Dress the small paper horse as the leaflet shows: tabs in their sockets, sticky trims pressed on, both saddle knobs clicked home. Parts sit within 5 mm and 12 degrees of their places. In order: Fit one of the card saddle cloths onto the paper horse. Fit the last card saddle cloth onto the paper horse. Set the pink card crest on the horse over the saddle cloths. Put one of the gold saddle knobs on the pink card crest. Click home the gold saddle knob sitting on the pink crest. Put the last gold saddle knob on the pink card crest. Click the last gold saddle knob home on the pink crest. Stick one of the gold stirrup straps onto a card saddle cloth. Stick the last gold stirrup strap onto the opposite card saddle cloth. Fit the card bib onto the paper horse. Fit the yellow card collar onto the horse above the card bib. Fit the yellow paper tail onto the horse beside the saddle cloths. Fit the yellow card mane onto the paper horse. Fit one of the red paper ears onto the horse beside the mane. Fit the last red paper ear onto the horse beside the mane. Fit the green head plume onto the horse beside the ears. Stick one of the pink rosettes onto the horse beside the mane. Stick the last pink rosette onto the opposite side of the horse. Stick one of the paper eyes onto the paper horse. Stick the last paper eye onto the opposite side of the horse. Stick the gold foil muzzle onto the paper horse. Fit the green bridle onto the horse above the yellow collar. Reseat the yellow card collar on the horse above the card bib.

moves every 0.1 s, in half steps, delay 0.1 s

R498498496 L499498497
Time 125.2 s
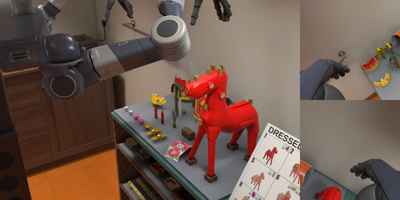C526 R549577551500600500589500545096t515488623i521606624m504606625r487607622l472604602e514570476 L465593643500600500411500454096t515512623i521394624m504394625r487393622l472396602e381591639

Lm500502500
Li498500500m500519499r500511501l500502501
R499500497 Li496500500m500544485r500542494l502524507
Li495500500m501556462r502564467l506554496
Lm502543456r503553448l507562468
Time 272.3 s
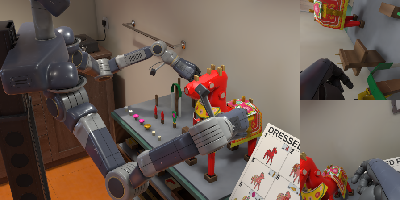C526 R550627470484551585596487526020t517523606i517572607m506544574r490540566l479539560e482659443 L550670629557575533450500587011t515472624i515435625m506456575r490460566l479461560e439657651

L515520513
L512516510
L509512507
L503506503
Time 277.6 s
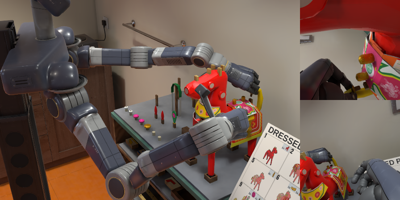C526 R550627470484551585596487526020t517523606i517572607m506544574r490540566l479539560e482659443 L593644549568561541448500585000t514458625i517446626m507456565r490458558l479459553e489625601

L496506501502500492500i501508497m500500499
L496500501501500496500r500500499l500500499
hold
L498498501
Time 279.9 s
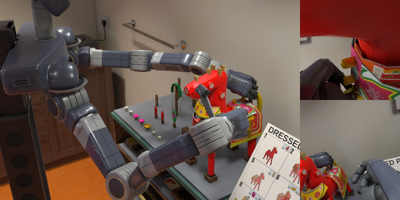C526 R550628470484551585596487526020t517523606i517572607m506544574r490540566l479539560e482659443 L593649549569557543447500585000t514457624i516446626m507456566r490458558l478459553e488629602

hold
Lt501498499i501503499m500501503r500500502l501502502
Lt500502500i500501500m500502504r500500503l500501504
Lt501510500i499492500m500500506r500502505l500500503
Lt500516500i498486499m500500505r500502504l500500503
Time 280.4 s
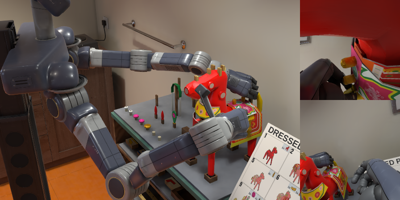C526 R550628470484551585596487526020t517523606i517572607m506544574r490540566l479539560e482659443 L593649549570557543447500585000t515458624i517446626m507456567r490458559l479460554e488629602

Lm499499504r500502503
Lt500509500r500500502
Li500497500r500500502l500500501
Lm500500501l500500501
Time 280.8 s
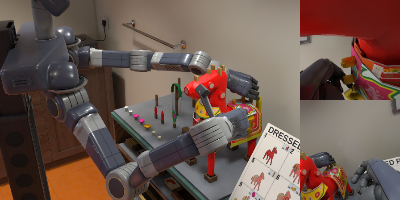C526 R550628470484551585596487526020t517523606i517572607m506544574r490540566l479539560e482659443 L593649549570557543447500585014t515473624i515433625m506456573r490460564l478460558e488629602

hold
Ll501500501
hold
Ll501501501
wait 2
L494494500
L488486497
L483476493
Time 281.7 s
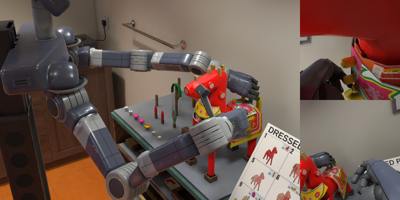C526 R550628470484551585596487526020t517523606i517572607m506544574r490540566l479539560e482659443 L593648549570557543447500585015t515474624i515432625m506456574r490460566l479461560e488629603

L476468489
L474464488
L478468490e502480501
L485478494
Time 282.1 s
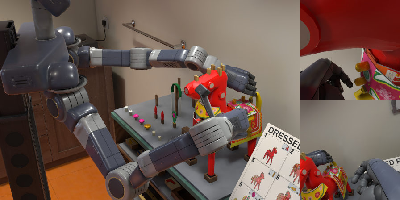C526 R550627470484551585596487526020t517523606i517572607m506544574r490540566l479539560e482659443 L588642547570557543447500585015t515474624i515432625m506456574r490460566l479461560e488627603

L492488498
hold
hold
hold
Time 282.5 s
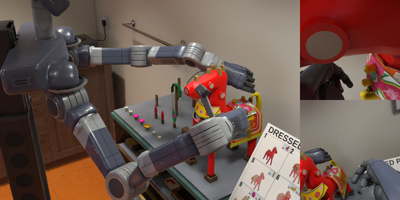C526 R550628470484551585596487526020t517523606i517572607m506544574r490540566l479539560e482659443 L587640546570557543447500585015t515474624i515432625m506456574r490460566l479461560e488625604

L496492515t500499500
L493484531t501494499i501504499m500500499r500500499l500500499
L488482551t500499500i500499500m500501500r499500500l500499500
L483486566499500502500t500495499i500504499m500500499r500500499l500500499
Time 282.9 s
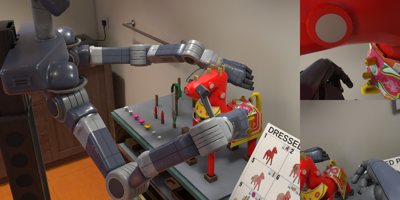C526 R550628470484551585596487526020t517523606i517572607m506544574r490540566l479539560e482659443 L586638550570557543447500585012t515472624i516434624m506456574r490460566l479461559e488624606

L471502581497500503500t500492498i500507498m500500497r500500497l500500498
L458520588496502505500t501490498i501510498m500500497l501500497e466526582
L453528593496502507500t500503501i499498501m500500501r500500501l500500501e457528585
L453530593496500507500t500503502i500496502e453528578
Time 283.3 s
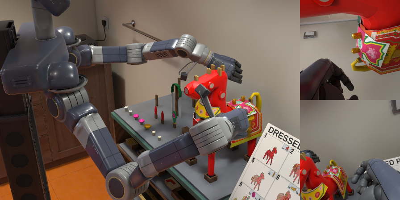C526 R550628470484551585596487526020t517523606i517572607m506544574r490540566l479539560e482659443 L580640568568560541448500585000t516464622i516441623m506457571r490460563l479461557e483628621

L453530591495500505500t499508502i499494502r500500502l500500502
L453530591496500505500r500500501l500500501
L453530593496500507500
L453528593496500507500
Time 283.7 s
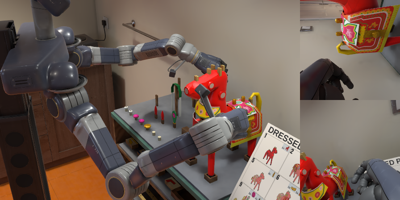C526 R550627470484551585596487526020t517523606i517572607m506544574r490540566l479539560e482659443 L570647588566564539448501586011t515471624i515435625m506457574r490460566l479461559e471635638

L453530591496500505500e433524552
L453530591496502505500
L453528591496502507500
L453530591494500507500
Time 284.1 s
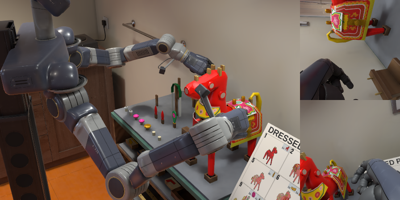C526 R550627470484551585596487526020t517523606i517572607m506544574r490540566l479539560e482659443 L560653608564568536449501586012t515472624i515435625m506456574r490460566l478461560e456642650

L453530591496500507500
L455530593496500507500e436518521
L455528591496500505500e437516517
L456530589496500505500e445518511
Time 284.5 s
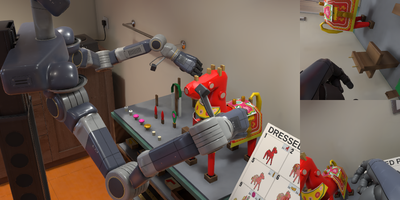C526 R550627470484551585596487526020t517523606i517572607m506544574r490540566l479539560e482658443 L550660628561572534449502586012t515472624i515435625m506456574r490460566l478461560e440647656

L465530579496502505500e459516505
L478530564496502505500
L494528542
L506522523
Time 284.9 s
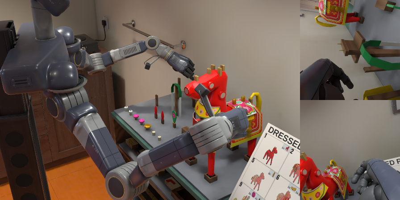C526 R550627470484551585596487526020t517523606i517572607m506544574r490540566l479539560e482658443 L544667643559575531450503587012t515472624i515435625m506456574r490460566l478461560e430651657

L506512508
hold
hold
hold
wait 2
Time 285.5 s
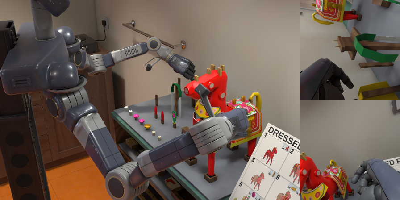C526 R550627470484551585596487526020t517523606i517572607m506544574r490540566l479539560e482659443 L545670645558575531450502587012t515472624i515435625m506456574r490460566l478461560e431652656

L501498498
hold
hold
hold
L505508505
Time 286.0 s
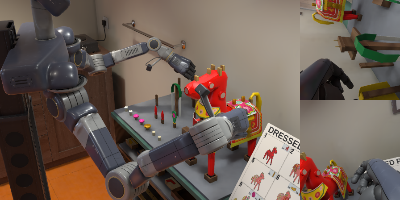C526 R550627470484551585596487526020t517523606i517572607m506544574r490540566l479539560e482659443 L545669645558575531450502587012t515472624i515435625m506456574r490460566l478461560e431652656

L512518510
L516524511500498500500
L514522508
L512518508
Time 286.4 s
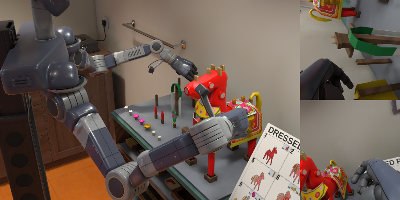C526 R550627470484551585596487526020t517523606i517572607m506544574r490540566l479539560e482659443 L548674647558575532449502586012t515472624i515435625m506456574r490460566l478461560e433653655

L509512507
hold
L500500500
hold
